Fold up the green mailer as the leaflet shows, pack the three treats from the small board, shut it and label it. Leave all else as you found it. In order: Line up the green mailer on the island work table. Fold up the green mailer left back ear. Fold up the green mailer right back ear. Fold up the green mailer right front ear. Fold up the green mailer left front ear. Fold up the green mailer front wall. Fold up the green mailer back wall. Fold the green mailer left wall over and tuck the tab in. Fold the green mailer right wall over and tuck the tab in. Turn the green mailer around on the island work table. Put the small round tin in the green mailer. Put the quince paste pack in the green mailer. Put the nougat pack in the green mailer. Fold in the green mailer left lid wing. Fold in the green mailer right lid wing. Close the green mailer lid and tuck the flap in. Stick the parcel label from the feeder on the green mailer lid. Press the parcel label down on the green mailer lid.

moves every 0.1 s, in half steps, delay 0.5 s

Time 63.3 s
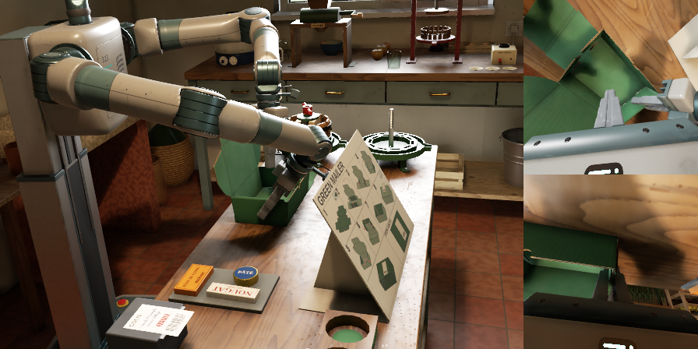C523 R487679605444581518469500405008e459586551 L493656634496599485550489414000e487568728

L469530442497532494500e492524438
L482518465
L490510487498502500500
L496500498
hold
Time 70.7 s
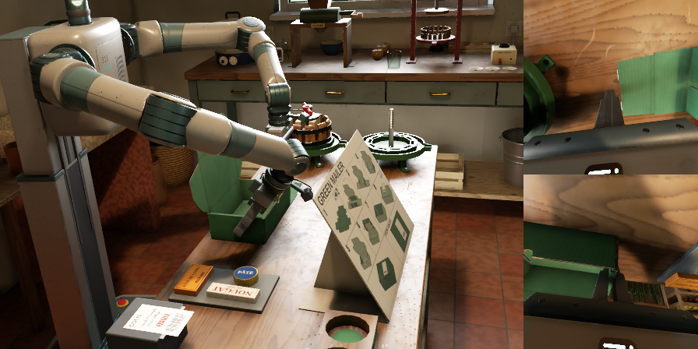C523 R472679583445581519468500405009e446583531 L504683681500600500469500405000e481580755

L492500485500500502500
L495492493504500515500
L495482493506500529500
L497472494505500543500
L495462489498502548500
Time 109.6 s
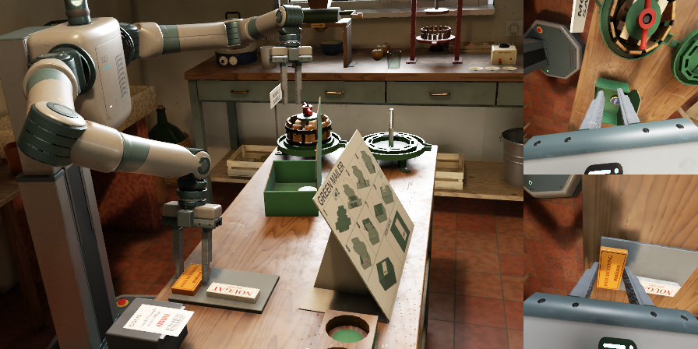C523 R447682535492597475595500470054e398577499 L514627695496597474597509520030e469583780

R498494502500500500497
R494474501500500500497
R488450502500500500497
R481432504500500500497
R475430503500500500497
R479448503500500500497
R488472502500500500497
R496490501500500500497
R498496502500500500497
R498498502500500500497
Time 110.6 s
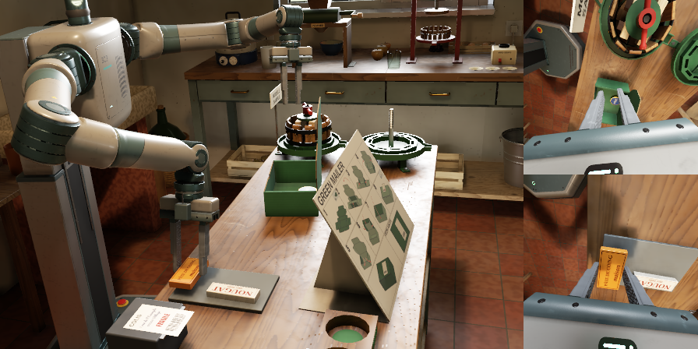C523 R446676535492597476595500470053e395575498 L514627695496597474597509520030e469583780

R498498502498500500497
R498498502498500500497e512496502
R498498502500500500497e510494501
R500496500500500500497
R500496500500500500497
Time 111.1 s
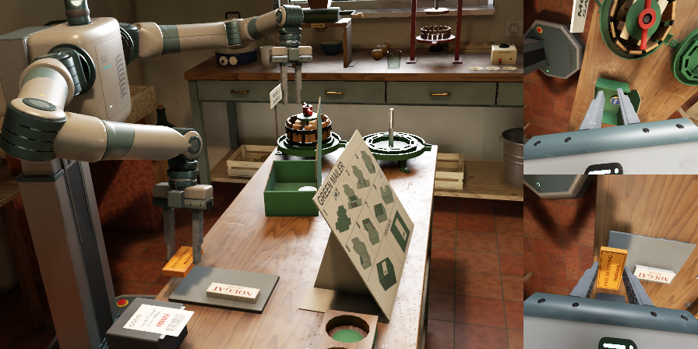C523 R443670536493597476595500470053e391574497 L514627695496597474597509520030e469583780

R498498502500500500497
R504490513500500500497
R516474534500500500497
R536458567500486500497
R559450604500462500497e612474540
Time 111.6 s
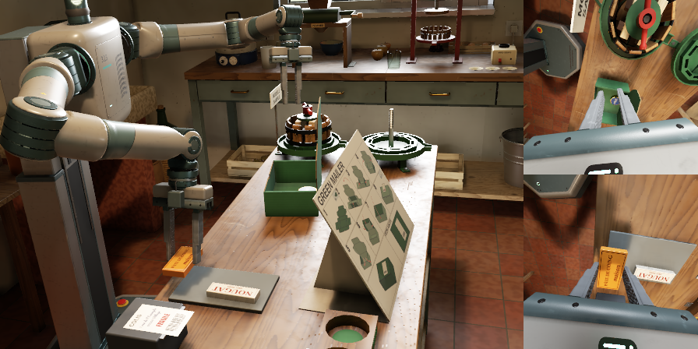C523 R443670536492597475595500470053e392573497 L514627695496597474597509520030e469583780

R578454631500430500497e642468560
R592464647498400500497e650470571
R596474651500378500500e641470578
R598482651500368500500e627474581
R596482649502366500500e611474582
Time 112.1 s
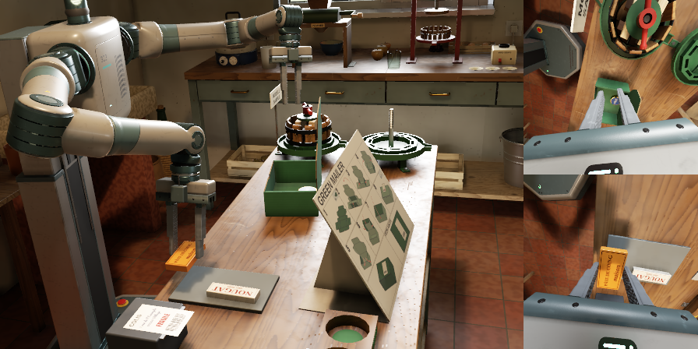C523 R446667540493597476596500472053e396572499 L514627695497597474597509520030e469583780

R598484649502366498500e597478581
R600484648502368498500e583478575
R605486646502372498500e577480576
R609488643500398498500e583486591
R616492638500436498500e589494606
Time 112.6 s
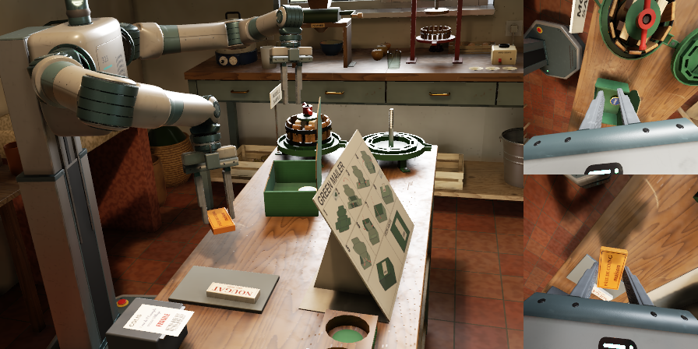C523 R465660569510597476592501539053e425565512 L514627695496597474597509520030e469583780

R618500636e595506625
R616510636e592518635
R595542623e580542629
R563586605e564572613
R531616572e544588582
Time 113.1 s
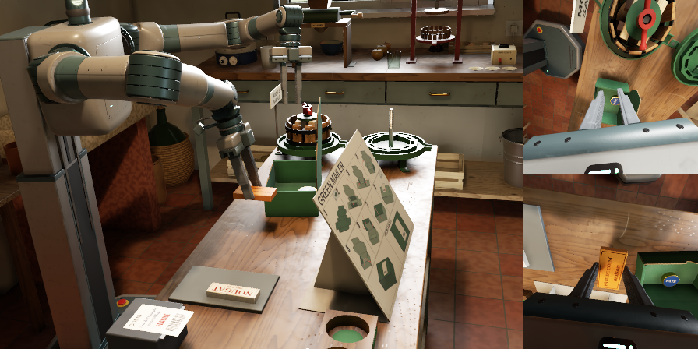C523 R486658599524597493524501597053e444561529 L514627695497597474597509520030e469583780

R509618537e524588551
R503594510e509572523
R498568498e503550510
R497542496
hold
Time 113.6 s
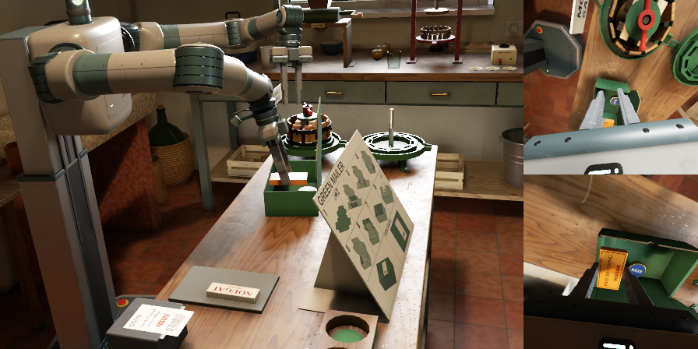C523 R508663626525597496512501599053e462565555 L514627695496596474597509520030e469582780

hold
R498500498
hold
hold
R496498498
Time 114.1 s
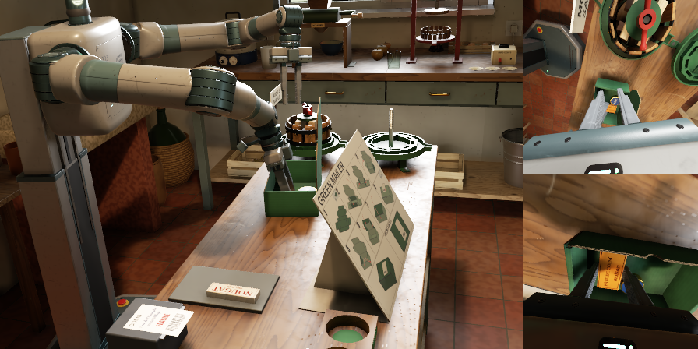C523 R509682631526597497512500599053e465579563 L514628695496597474597509520030e469583780

R496498498500500500510
hold
hold
hold
hold
hold
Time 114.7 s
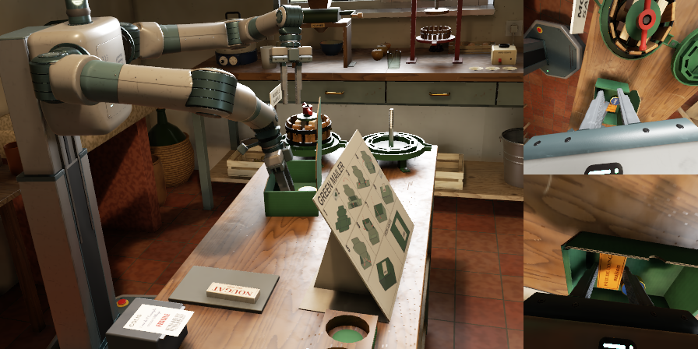C523 R509684631526597497512500599055e465579563 L514627695496596474597509520030e469583780

R498494498
R498470498
R496438498
R495394491
R491366477
R478376437502504502500
R460408398501506506500e446432402
R445450362503512510500
R437476347502514512497
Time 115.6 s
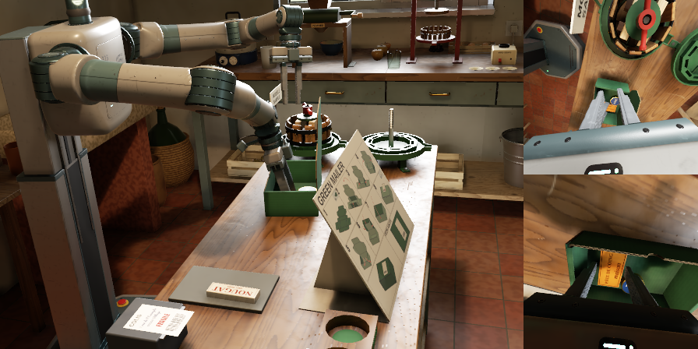C523 R509680631526597496512500599063e465577562 L514627695496596474597509520030e469583780

R433492340502516514500
R434500338502518514497
R434504338502518514500e395502388
R436508339502518514497e390506395
R436510339502516514500e391508408
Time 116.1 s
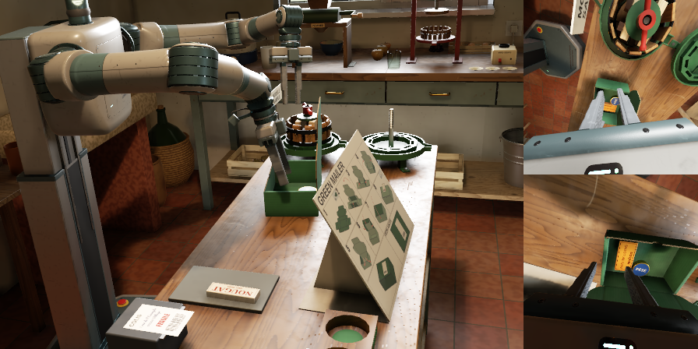C523 R504658617524597497515500599063e457562546 L514627695496596474597509520030e469583780

R438510339502514512496e384510413
R438510339
R438510339
R435512341
R437514341
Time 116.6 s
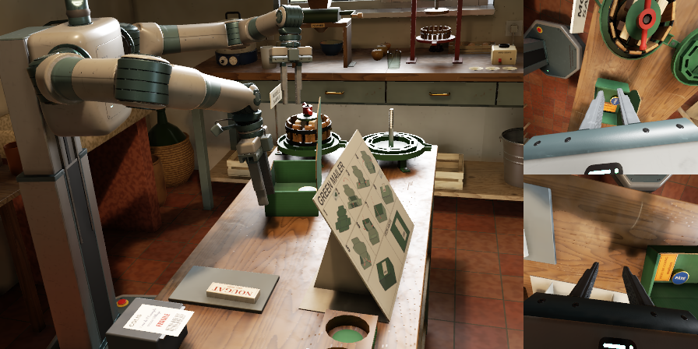C523 R491658584514599497527499596054e435561521 L514627695496596474597509520030e469583780

R435528345e382526457
R434542355e391526466
R438550381
R450548415
R468532452
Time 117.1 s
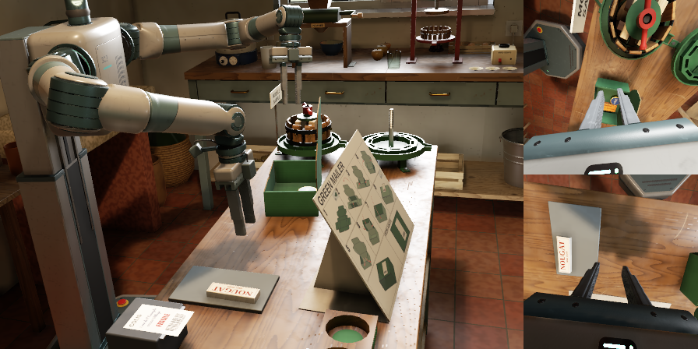C523 R478661550509600498533499594050e408565503 L514627695496596474597509520030e469583780

hold
hold
hold
hold
hold
